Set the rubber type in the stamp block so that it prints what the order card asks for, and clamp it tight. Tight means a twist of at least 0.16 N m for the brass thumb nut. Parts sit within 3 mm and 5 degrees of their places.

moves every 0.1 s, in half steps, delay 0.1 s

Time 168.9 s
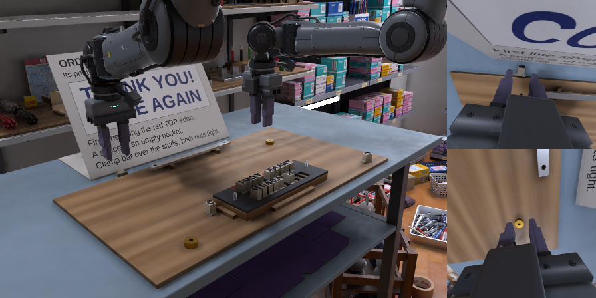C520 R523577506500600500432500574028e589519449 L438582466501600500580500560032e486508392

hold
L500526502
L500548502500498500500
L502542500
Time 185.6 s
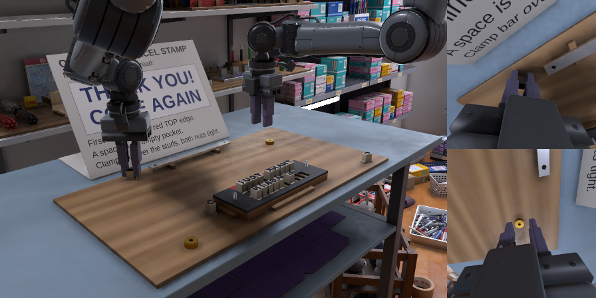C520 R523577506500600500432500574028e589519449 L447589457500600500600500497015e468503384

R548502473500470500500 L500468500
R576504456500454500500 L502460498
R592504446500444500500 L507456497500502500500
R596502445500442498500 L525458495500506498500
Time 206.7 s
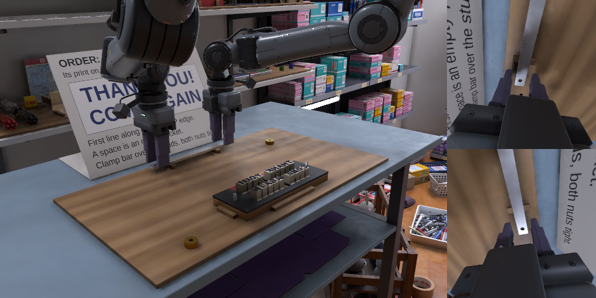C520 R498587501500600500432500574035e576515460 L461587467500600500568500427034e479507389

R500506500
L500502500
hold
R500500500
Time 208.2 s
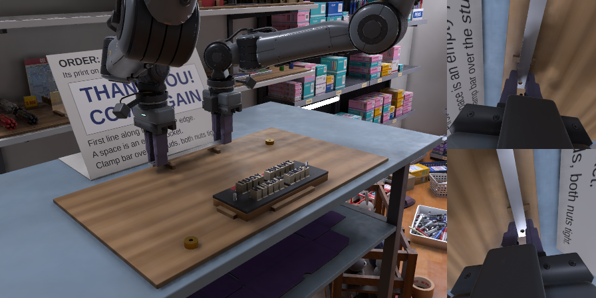C520 R498585501500600500432500573019e576515460 L461585467500600500568500427018e479507389

R529460467 L530460469
R549476446 L549476448e575536461
R562490433498500500500 L562490433e598542444
R567498425 L569498426e600536434
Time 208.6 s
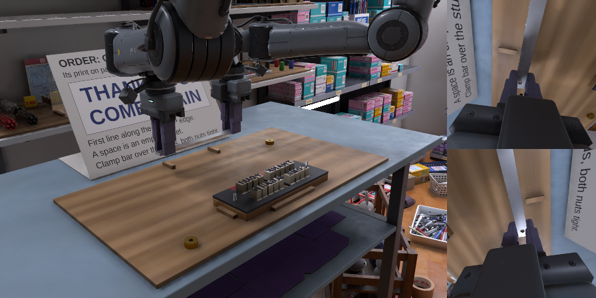C520 R505578492500600501432499573019e583518452 L468578459500600500568500426018e490513384

R567500425 L569500426
R565500427 L567500429
R565500427 L567502429e566510421
R565500427 L567502427e557506417
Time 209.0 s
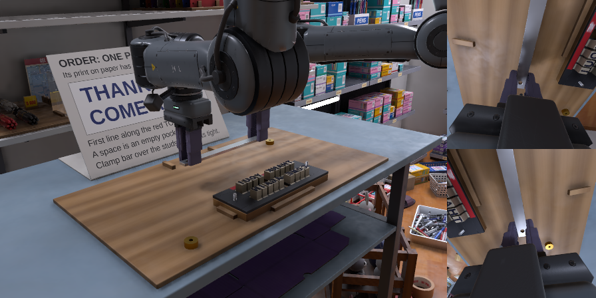C520 R520577476500600501432499574019e600519440 L483578442500600500567500426018e510518369

R565502425 L567502425e546500419
R565504427 L567504429
R562506431 L566506433
R550508442 L553508445500500500500
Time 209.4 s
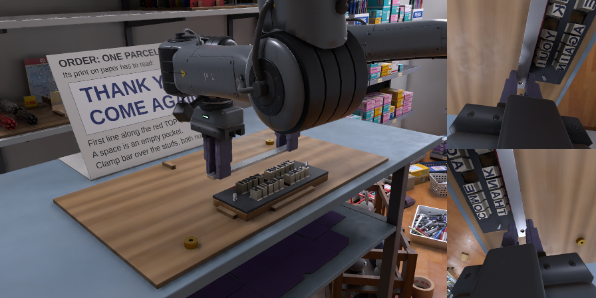C520 R535578460500600500433499574019e618517434 L498578426500600500568500426018e520519351

R534510460 L538510461
R516506481 L520506481
hold
hold
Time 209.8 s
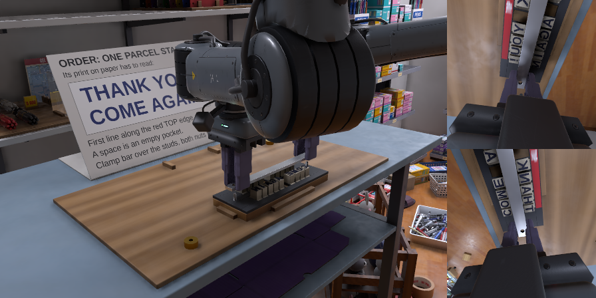C520 R541580453500600500432500574019e629513436 L504580419500600500568500427018e518517339

hold
R498500498 L502502500
R498504498 L502506500
R498508500 L502508500
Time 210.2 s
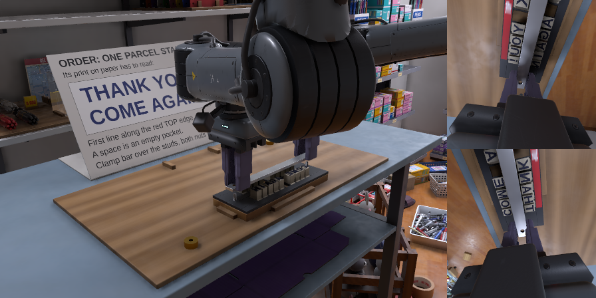C520 R542580452500600500432500574019e629513436 L505580419500600500568500426018e518517339

R498510500 L502508500
R498508500 L502508500
R498508500 L502508502
R498508500500500500500 L502510502
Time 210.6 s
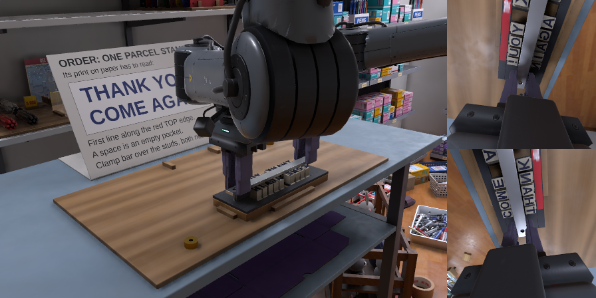C520 R541582452500600500432500573019e629513437 L505582419500600500568500427018e514517338

R498510500 L502510502
R498510500 L502510500
R498510500 L502510502
R498510500 L502512502
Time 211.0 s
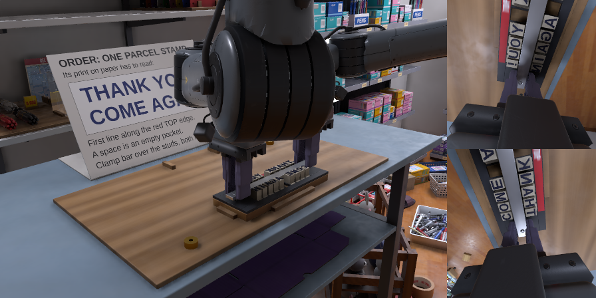C520 R542584452500600500432500574019e629513438 L505584419500600500568500426018e510517338

R498510500 L502510500
hold
L502502500
R498500500
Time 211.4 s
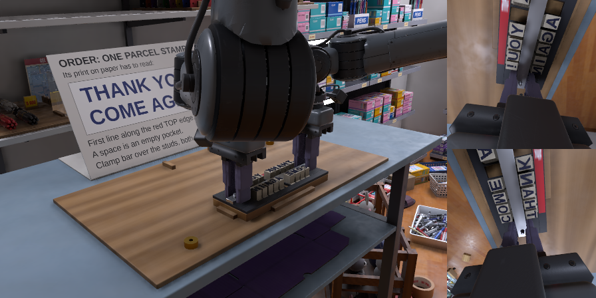C520 R542586452500600500432500574019e629514439 L505586419500600500568500426018e506517338

hold
R498500500500500500516 L502500500500500500516
hold
hold
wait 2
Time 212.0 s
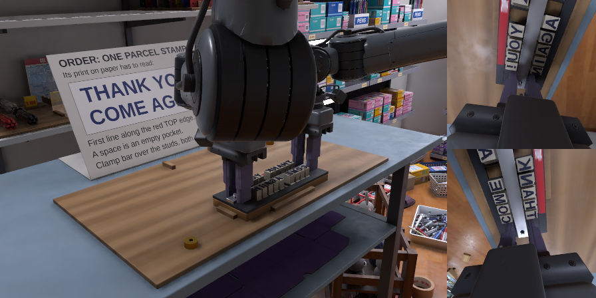C520 R541586452500600500432500574033e629514439 L505586419500600500568500426018e506517338

hold
R500496500 L500498500
R500480500 L500480502
R499464506500498500500 L498462500500496500500
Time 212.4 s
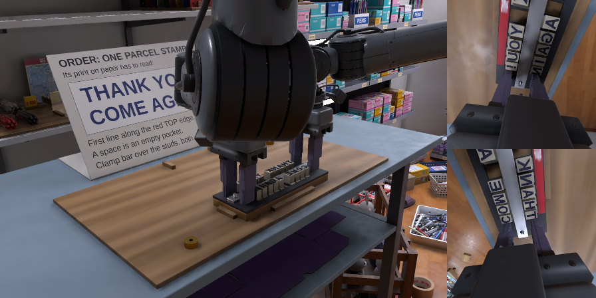C520 R541585452500600500432500574035e629514439 L505586419500600500568500426034e506517338

R495466527500488500500 L492466486500478500500
R487480555500476500500 L481480470500456500500
R477488587500464500500 L466488453500428500500
R472492615500454500500 L458492441500406500500
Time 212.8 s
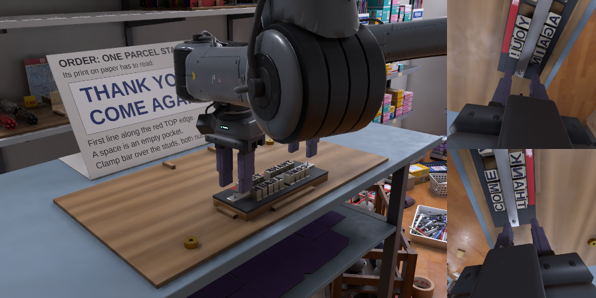C520 R540579459500600500426500567035e625514433 L503579416500600500579500439034e520516336

R472496625500448498500 L457496437500398500500
R471498627500446498500 L456498434500396502500
R471502627502448500500 L456502434500396502500
R472506623502450500500 L457508439500402500500
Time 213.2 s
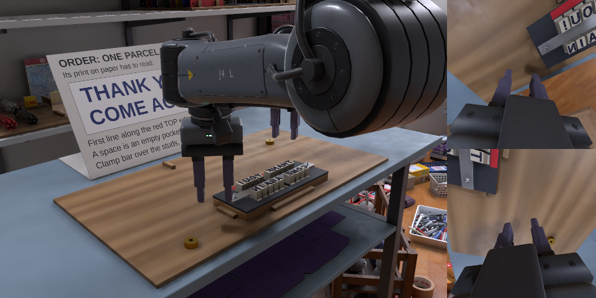C520 R534578485500600499406501534035e603519433 L493578402500600500599500511034e527511324

R481516600502458500500 L467518451500420500500
R486524573502470500500 L476526465500442502500
R493518535500486500500 L488520479500470502500
R498506510 L495506493
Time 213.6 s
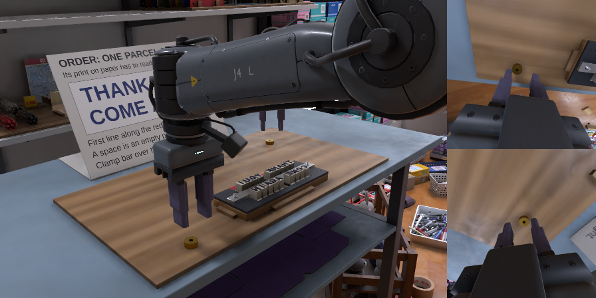C520 R529582507500600500400500503035e592519450 L486582391500600500574500567034e534507319

hold
hold
hold
L500500500
